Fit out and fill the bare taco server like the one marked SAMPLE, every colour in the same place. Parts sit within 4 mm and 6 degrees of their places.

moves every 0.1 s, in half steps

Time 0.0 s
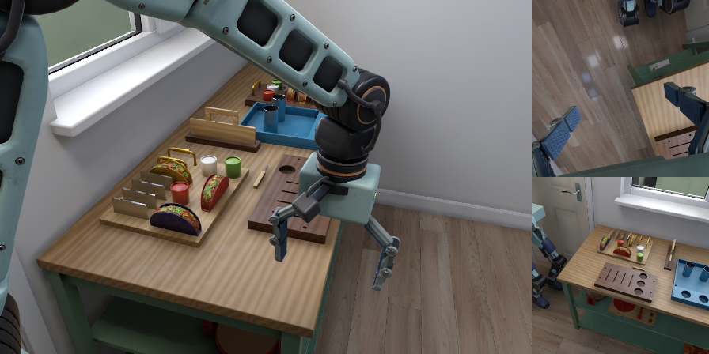C533 R525618361500600500407500538138e462505318

hold
hold
B500498502
B500495504
B500492506
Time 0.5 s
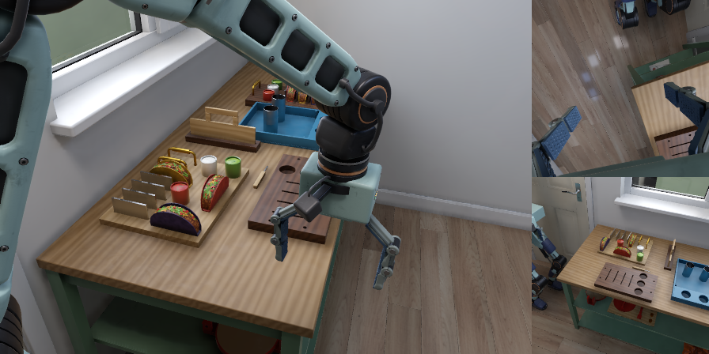C533 R526618362500600500407500537138e463505318

B501490507
B501487509
B501485511
B501483513
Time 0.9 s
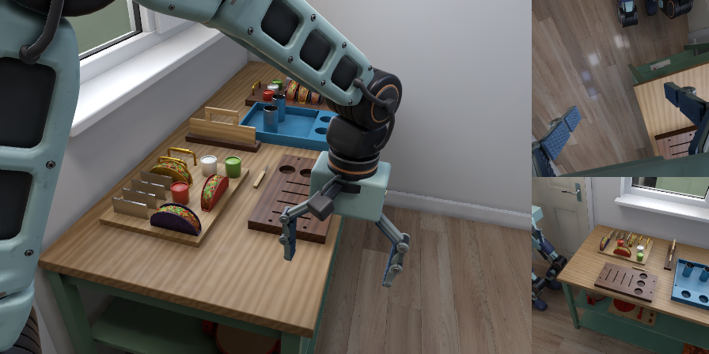C533 R530618363500600501406500534138e467505317

B501481515
B501479517
B501477518
B502475518
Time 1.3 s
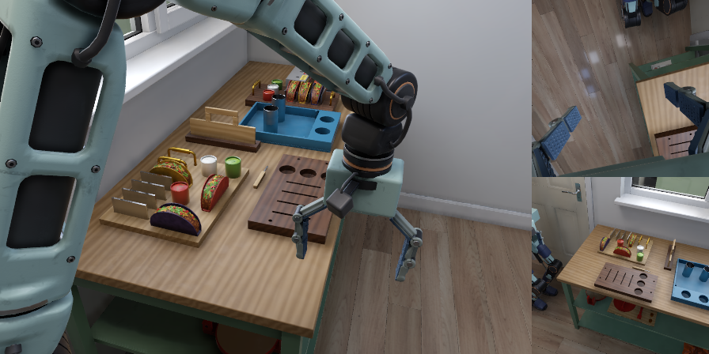C533 R535618365500600500404500529138e475505316

B502472520
B502471522
B502469524
B502468525
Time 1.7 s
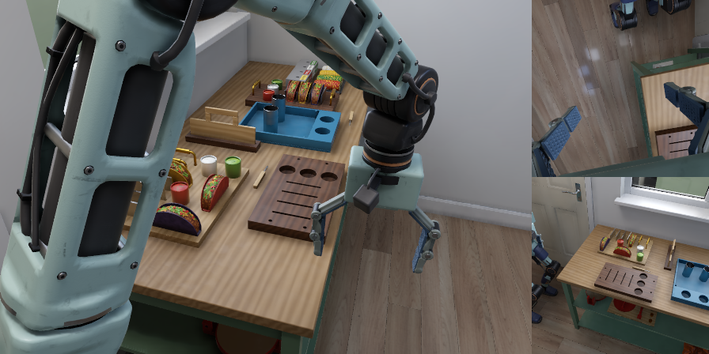C533 R542618368500600500403500522138e485505315

B503466526
B503465527
B503464527
B502463528
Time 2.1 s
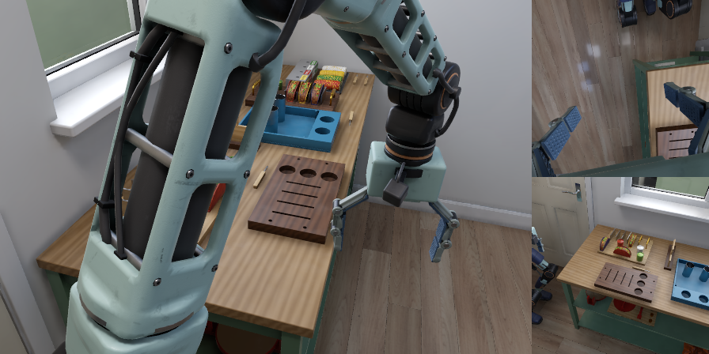C533 R551618372500600500401500514138e498505315

B502462529
B503461530
B503460530
B503461529
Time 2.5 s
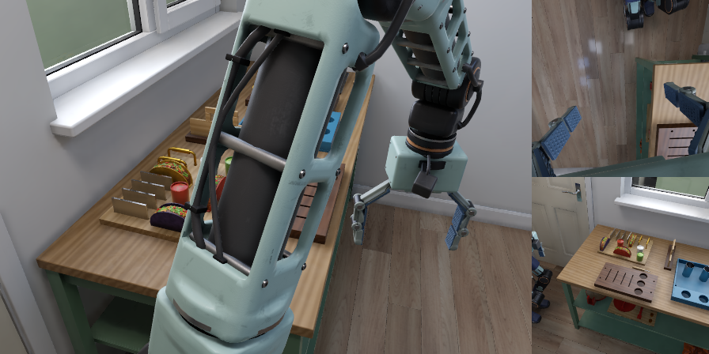C533 R559618378500600500400500505138e512505316

B503460530
B503460531
B503460531
B503460530
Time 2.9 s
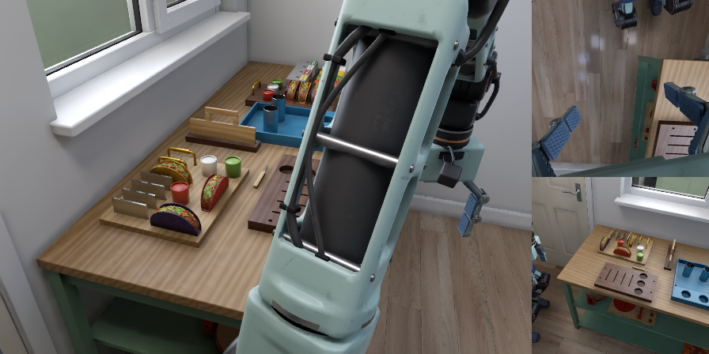C533 R568618385500600500400500496138e526505319

B503460530
B503462529
B503463529
B503462529
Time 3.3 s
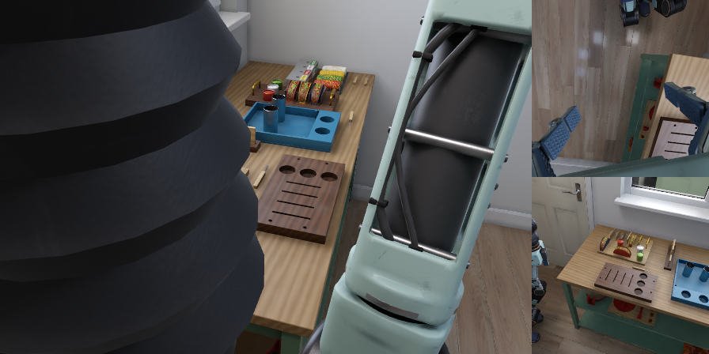C533 R575618392500600500401500487138e540505322

B503463528
B503464527
B502466526
B502467525
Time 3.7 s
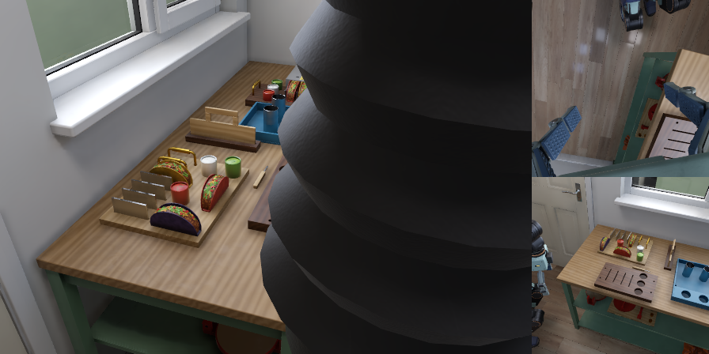C533 R582618399500600500402500479138e553505327

B502469523
B502470523
B502472521
B502474520
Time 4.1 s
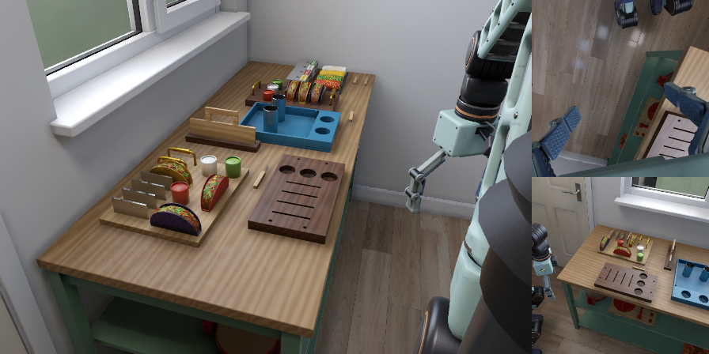C533 R587618405500600500404500473138e562505331

B502476519
B501478517
B501480515
B501482514
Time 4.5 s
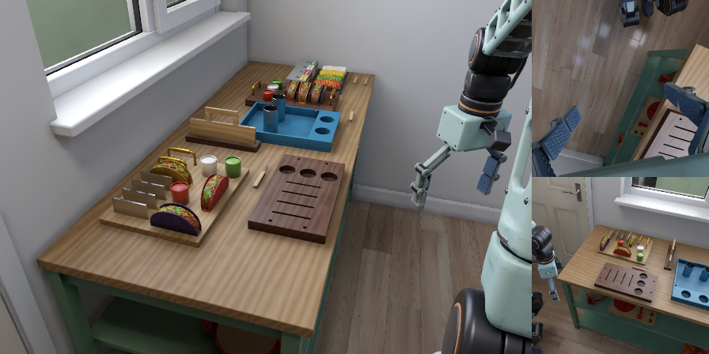C533 R590618410500600500405500468138e570505335

B501484512
B501486510
B501489508
B500491507
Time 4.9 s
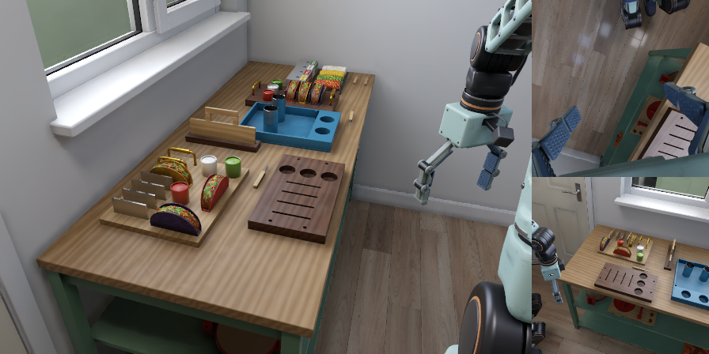C533 R592618413500600500406500465138e574505338

B500494505
B500496503
hold
B501499502
